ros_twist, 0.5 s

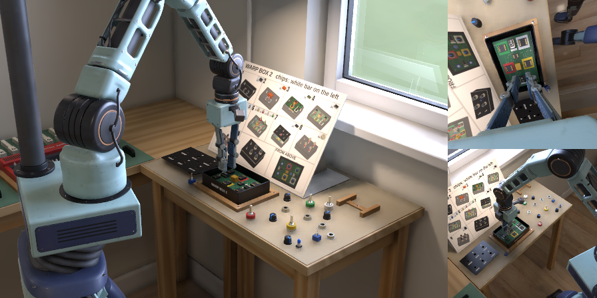R 436 277 881, 1 1 -100, -95 -30 -1, 19. Base. Camera -163 -1256 1650, 33 85 -41, 93 -36 0

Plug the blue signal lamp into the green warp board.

twist: {linear: {x: 0.031, y: -0.247, z: 0.009}, angular: {x: -0.01, y: 0.00, z: 0.02}}
gripper: {position: 0.019}
cmd_vel: {linear: {x: 0.000, y: 0.000}, angular: {z: 0.000}}
